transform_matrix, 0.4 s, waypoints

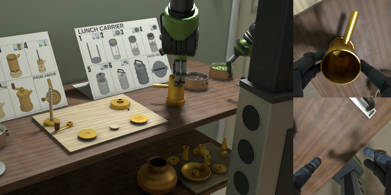R 473 -341 105, -1 0 -100, -56 -83 0, 79, tips 0 -49 146, 12 48 147, -12 48 146. L 532 -65 104, 1 4 -100, 94 -33 -1, 56, tips 0 36 145, 12 -37 146, -12 -37 146. Base. Camera -805 758 700, 81 -42 -40, -44 -89 4
right matrix: 0.828 -0.561 -0.008 0.473 -0.561 -0.828 0.001 -0.341 -0.007 0.003 -1.000 0.105; gripper: 0.079; thumb: 0.000 -0.049 0.146; index: 0.012 0.048 0.147; middle: -0.012 0.048 0.146
left matrix: 0.330 0.944 0.007 0.532 0.943 -0.330 0.037 -0.065 0.038 -0.005 -0.999 0.104; gripper: 0.056; thumb: 0.000 0.036 0.145; index: 0.012 -0.037 0.146; middle: -0.012 -0.037 0.146
base: 0.000 0.000 0.000

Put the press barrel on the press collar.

right matrix: 0.828 -0.561 -0.008 0.474 -0.561 -0.828 0.000 -0.341 -0.007 0.005 -1.000 0.105; gripper: 0.080; middle: -0.012 0.048 0.147
left matrix: 0.344 0.939 0.006 0.531 0.938 -0.344 0.039 -0.065 0.039 -0.008 -0.999 0.101; gripper: 0.058; thumb: 0.000 0.037 0.145; index: 0.012 -0.039 0.146; middle: -0.012 -0.039 0.146
